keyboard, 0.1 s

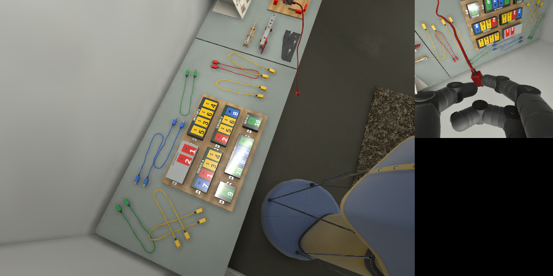R 208 567 635, -58 81 -4, -56 -43 -71, 0, tips 0 -22 167, 15 5 173, -15 -25 119. Base. Camera 2005, -5 95 32, 100 5 0

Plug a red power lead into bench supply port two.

> r18
